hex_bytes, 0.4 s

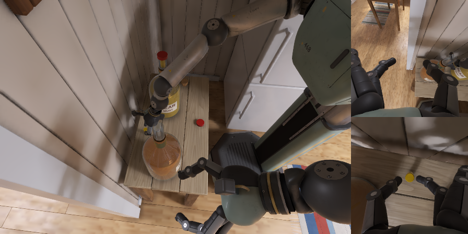R -150 822 444, -37 93 -5, -14 0 99, 30, tips 0 -26 144, 23 101 131, 0 22 145, -23 101 131. L 19 382 56, -82 58 6, 7 0 100, 60, tips 0 40 145, 23 -102 129, 0 -38 146, -23 -103 129. Base. Camera 888, 0 85 53, 100 0 0

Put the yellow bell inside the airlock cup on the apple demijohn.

7FE805879800800800D4780083880B80080F8078007D180880080F80780080080080080080083D800800800800800800800800800800800800800800800
